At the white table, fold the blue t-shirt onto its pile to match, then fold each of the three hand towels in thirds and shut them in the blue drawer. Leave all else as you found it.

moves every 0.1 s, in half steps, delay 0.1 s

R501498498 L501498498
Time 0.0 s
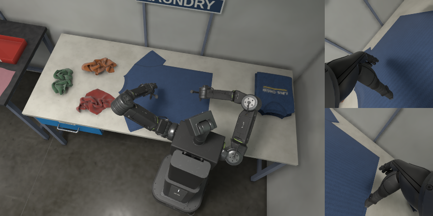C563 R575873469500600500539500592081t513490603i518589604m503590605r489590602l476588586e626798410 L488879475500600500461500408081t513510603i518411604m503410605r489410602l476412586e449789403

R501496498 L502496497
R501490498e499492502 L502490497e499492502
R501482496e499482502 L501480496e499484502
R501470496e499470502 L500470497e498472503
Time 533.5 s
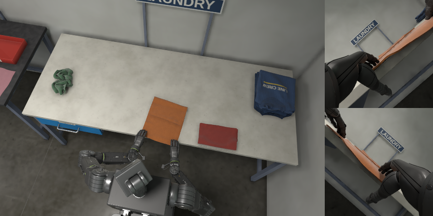C563 R522919389501574568501432574075t512496605i517584605m504584605r489583602l477582589e564880284 L472919406524574563474568431076t512504605i518416605m503416605r489418602l477420590e390866351

R500508503526500499500t500506501i500495501m500498500r500494500l500496502 L500508487524500491500t500494501i500506501m500503501r500505500l499501501
R500508503528500499500t500501500i500499500m499500500r500499500l499500500 L500508487526500489500t500499500i500502500m500501500r500501500l499497499e520518490
R499508504528500499500t500508501i500495501m500497500r500496500l500498501 L499508484527500490500t500492501i500506501m500503500r500504500l499501500e521520488
R498508503530500500500t500498499i500499500m500499500r501500500l500501500 L501508486528500489500t500500499i500502500r500499500l500498499e523524480
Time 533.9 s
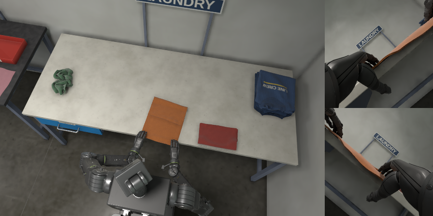C563 R522920389502564577501423564071t512499605i518582605m503583605r489580602l477580590e562881284 L472920405527564572477577440071t512501605i518418605m503417605r489420602l477420590e392869349

R498508503530500500500t500507501i500495501m500497500r500496500l500498501 L501508486528500489500t500496500i500506501r500504500l500502501e523530470
R498508503530500500500t500497499i500499500m500499500r500500501l500501500 L499508484528500489500t500503499i500502500r501500500l500499500e523534462
R498508503528498499500t500506500i500496500m500497500r500496500l500498501 L498508486528500489500m500502500r500499500l500499500e524534461
R499508504528498499500t500497499i500498500m500498500r500501500l500502499 L498508486528500489500t500502499i500502500m500503500r500499500e529532462
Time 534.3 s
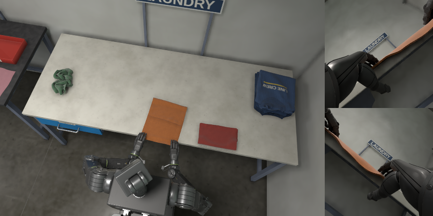C563 R522921391502548587501413548065t512502605i518580605m503580605r489579602l477578591e560882290 L472921403531549582483587454068t512500604i518420605m503419605r490420602l477420590e396874344

R499508504528500499500r500501500l500501500 L500508487527500490500e532530464
R499506504526500499500l500502499 L500508487524500491500t500499500r500501500e532526467
R498504503517500500500 Li500502501m500502501
R499502502i500498500m500498500 Li499503501m500503501
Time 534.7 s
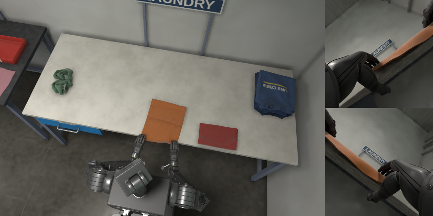C563 R522922392502535593501406535067t512500604i518580605m503580605r489580602l477579590e556883295 L472922402533536587487593467067t512500604i518420605m503420605r490421602l477420590e401879339

L501502496504500498500
L500500497
Li500503500m500503500
hold
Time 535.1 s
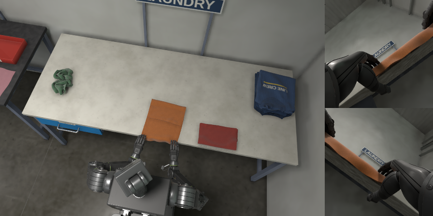C563 R522922392501534594501406534067t512500604i518579605m503579605r489580602l477580590e556883295 L472922402533534588488594469067t512500604i517421605m503420606r490421602l477420590e402879338

Ri500498500m500498500
Rm500497501 Li500503500m500503499
Lm500504499
hold
Ri500498501
Lm500503500
R499498504506500499500t500501500r500498500l500499501 L502500501504500498500t500499500i501504500m500504500r500501500l500501500
R498496513516500499500 L507496510512500494500e525512494
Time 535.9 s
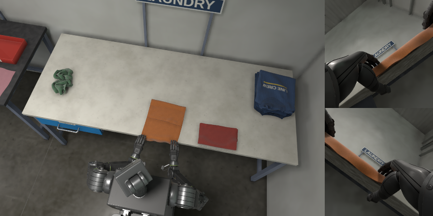C563 R522922392502534594501406534066t512500604i518579605m503579606r489580602l477580590e556883295 L472922402533534588488594469066t512500604i517421605m503421605r490421602l477420590e402879338

R497494518523500500500i500499500m500500499r500496500l500497501 L509494514522500491500t500496500m500502500r500505500l500504502e542516491
R498494519528500499500t500509500i500497500m500499499r500495500l500496501 L508494519526500489500t500489501i500506501m500503501r500507500l500504501e554520488
R501492516526500499500t500503500i500500499m500498500r500499500 L505494514523500492500t500498500i499502500m500501500r500504500l500501500e548516489
R501492508t500503500i500497500m500495500r500498500 L502494507515500494500t500491500i499506500m500504500r500506500l500504500e530510490
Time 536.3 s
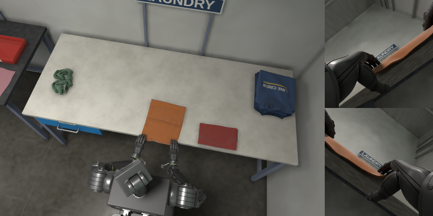C563 R522921394502525597500403525062t512503604i518577606m503578605r489576602l477574592e552884300 L473921404535524591492597477058t512495604i518425605m503424605r490425602l477425592e407881337

R500490503t500502500i500496500m500495500r500496500l500500499 L500492503t500500499i500502500m500502500r500502500l500501500
R498490499i500495500m500495500 L498492499t500497500i500502500r500503500l500503500e500504490
R500490497t500505500i500496500m500495500r500495500l499499499 L500490497t501489499i500507500m500504500r500505500l500504500e495504486
R499492494i500496500m500496500l499500499 L499492494t500499500i500503500m500505500r500502500l500502500e493504482
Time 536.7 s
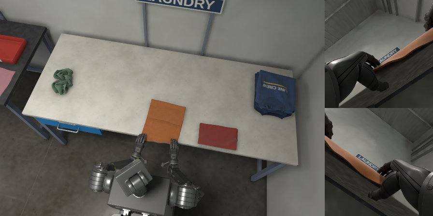C563 R522919396502518598500402518052t512507604i518572605m503571605r489571602l478570593e551884302 L474919405535517592494599484049t513490604i518429605m503427605r490430602l477429592e410883335

R499492492t500508500i500496500m500498500r500495500l499498499 L499490492t500499500i500504500m500505500r500503500l500502500e492504484
R498490489t500501500i500498500m500498500r500498500l499505498 L497490488t499500500i500501500m500501500r500503500l500502500e489502482
R498488486t500504500i500495500m500495500r500495500l499500498 L497488488t500490499i500505500m500501500r500504500l500504500e486502482
R498486486i500495500l500499499 L497486488t500499500i500502500m500502500r500502500l500501500e486502482
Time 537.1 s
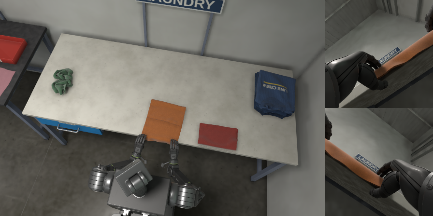C563 R522918395502518598500402518043t513513605i518568605m503568605r489567602l477569593e552884301 L474918404535517592494598484041t513487604i518434605m503432605r490434602l477432592e409883333

R498486489t500504500i500495500m500495500r500495500l500496500 L497486488t500498500i500505500m500505500r500504500l500504500e487502480
R499486492t500502500i500498500m500498500r500496500l500494500 L497486490m500505500e489502482
R499488492t501509498i500495499m500498499r500495500l500492500 L498488493t500497500i500505500m500505500r500505500l500504500e491502486
R498488493t500501500i500497500m500498500r500498500l500499500 L499488494m500505500l500503500e492500491
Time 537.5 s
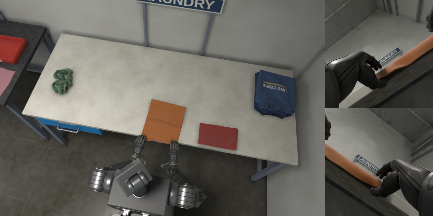C563 R521916393502518598500402518035t513516605i517563605m503563605r489562602l477566592e553884299 L473916402535518592494598483033t512483604i517439605m503436605r490438602l477436592e407883330

R499488494t500503500i500495500m500496500r500496500l500496500 L499488494t500497500i500505500m500505500r500505500l500504500
R499488494t500502501m500496501l500496500 L498488493t500497500i500503500m500505500l500504500
R499490494i500495500m500496500r500495500 L498490493t500497500i500505500m500505500r500505500l500505500
R499490494t500504500i500495500m500495500l500496500 L498490493t500497500i500503500m500505500r500503500
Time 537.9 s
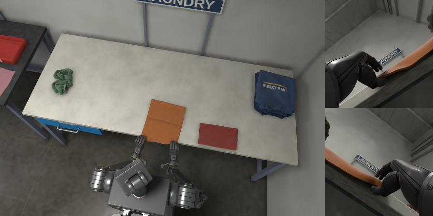C563 R521915392502518598500402518026t513520604i517558605m503559605r489557602l477560592e555883298 L473915402535517592494598484024t513479604i517444605m503442605r490443602l477441592e405883329

R499490494t500505500i500495500m500495500r500495500l500495500 L499492494t500497500i500505500m500505500r500504500l500505500
R499492494i500496500m500495500l500495500 L499492494t500496500i500503500m500504500
R499492494t500504500i500495500m500495500r500494500l500495500 L499492494i500506500m500505500r500505500l500505500
R499494494t500504500i500495500m500495500r500494500l500495500 L498492496t500496500i500506500m500505500r500505500l500505500
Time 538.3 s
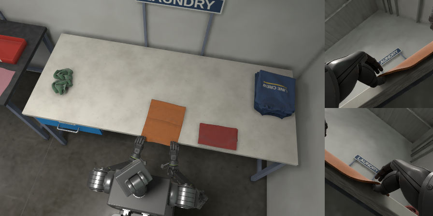C563 R521913392502518598500402518015t513525605i517552605m503553605r489552602l477554592e556883297 L473913401535517592494598484015t513476604i517449605m503448605r490448602l477446592e404883328

R499494494t499505500i500495500m500495500r500494500l500495500 L498494496t500496500i500506500m500505500r500505500l500505500
Rt499505500i500495500m500495500r500494500l500494500 Lt500496501i500506500m500505500r500506500l500505500
R500496497t500505500i500494500m500495500r500494500l500494500 L500496497t500496500i500506499m500505500r500506500l500505500
Rt500505500i500494499m500495500r500494500l501494500 Lt500495500i500506498m500506500r500506500l500505500
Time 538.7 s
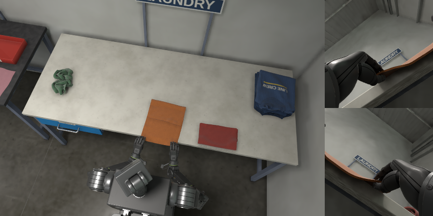C563 R521912391502518598500402518004t512530605i517546606m503547605r489545603l476548592e556883296 L472912400535517592494598484004t513471605i518455606m503454606r490454603l477453592e403883328

Rt500506499i500493498m500494499l501494500 Lt500493499i500506498m500506499r500506500l500506500
Rt500508499m500494499 Lt500492498i499505498m500503498
Rt501511497m500497498 Lt501480493i499511496m501506497
Rt502523491i498488495m501494496 Lt503470486i498517492m501509495
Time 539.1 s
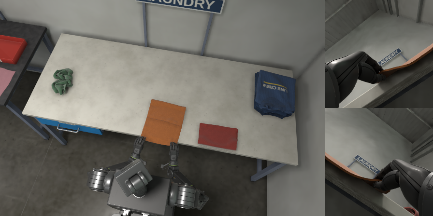C563 R521912391502518598500402518000t512530606i518543606m503543606r489539603l477540592e556883296 L472912400535517592494598484002t513471606i518456606m503457607r490461603l477459592e403883328

Rt504533484i498482492m501490495 Lt504467484i497520491m501510495
Rt505533483i498481491m501490495
Rt505533483
Rm501491495 Lt503467483m499510494
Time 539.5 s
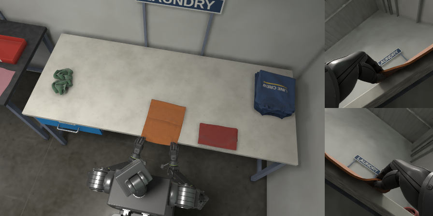C563 R521912391502518598500402518000t512532605i517542605m503542606r489539603l477540592e556883296 L472912400535517592494598484000t514470605i518457606m505457606r490462603l477460592e403883328

hold
hold
Rm502490495 Lm497510495
Rt504534482
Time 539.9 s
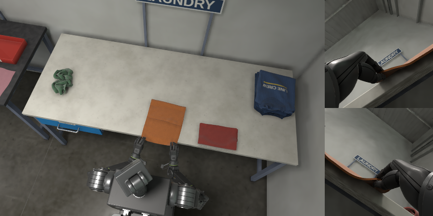C563 R521912391502518598500402518000t512533605i518542605m502541606r489539603l477540592e556883296 L473912400535517592494598484000t514470605i519457606m507458606r490462603l477460592e403883328

Ri497482491
hold
R498494489497500500500 L498494489499500502500
R495490476494500501500 L496490475495500504500
R494486465492500501500 L493486462492500504500
R490482460492500501500 L491482456492500504500
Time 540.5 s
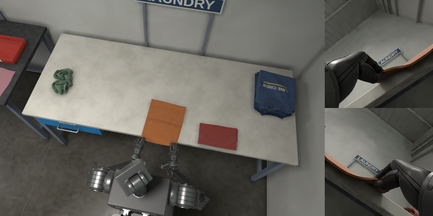C563 R521912390502519598500402519000t512533605i518542605m502540606r489539603l477540592e557883294 L472912399535518592494598483000t514470605i519457606m506458606r490462603l477460592e402883327

R491482458490500500500 L489482454490500503500
R491482458490500500500 L489482454490500503500
R493482460490500500500 L492482454489500504500
R491482458487500500500 L492482454489500504500
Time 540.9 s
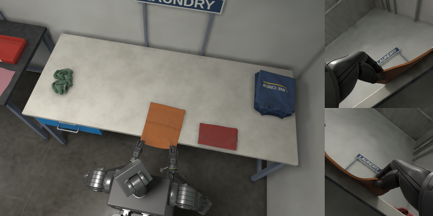C563 R520909384502525597501403525000t512533605i518542605m502540605r489539603l477540592e561881288 L471909392534524591491597477000t514470605i519457606m506458606r490462603l477460592e396882322

R491482458487500500500 L490482453488500506500
R491480458486498499500 L490482453486500505500
R489482457484498501500 L490480453486500505500
R489482457484500501500 L490482453485500506500
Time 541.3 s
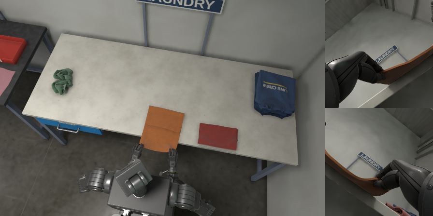C563 R518906376502533594501406533000t512533605i518542605m502540605r489539603l477540592e565878280 L469907384533533588488595469000t514470605i519457606m506458606r490462603l477460592e389879316

R491482458484500501500 L490482453485502506500
R491482458484500501500 L490482453485502506500
R492482457484500501500 L490482453486500505500
R491482458484500501500 L492480454486500505500
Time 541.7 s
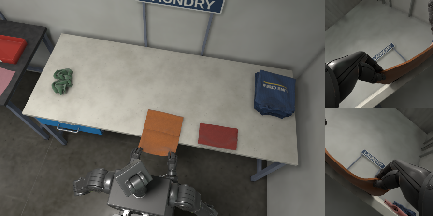C563 R517904370502540591501409540000t512533605i518542605m502540605r489539603l477540592e567876275 L468904377533540586485592462000t514470605i519457606m506458606r490462603l477460592e384877312

R494486468 L494486465489500504500
L496492479
L499496492497500500500
hold
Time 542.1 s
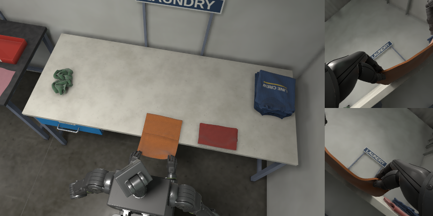C563 R516902365501547588501411547000t512533605i518542605m502540605r489539603l477540592e568874270 L467902371531547583483588457000t514470605i519457606m506458606r490462603l477460592e381875308

hold
hold
hold
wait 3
R504484511493500500500 L502484511493500502500
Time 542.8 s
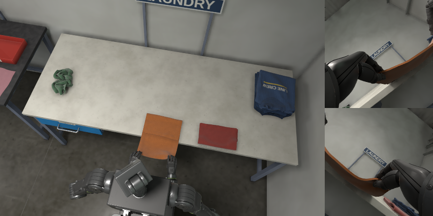C563 R516902365501547588501411547000t512533605i518542605m502540605r489539603l477540592e568874270 L467902371532547582483588456000t514470605i519457606m506458606r490462603l477460592e381875308

R507470520487500500500 L506470522488500506500
R510456527482500501500 L507456530482500507500
R508452529480500500500 L510452533482500507500
R508448529480500500500 L510450533482500507500
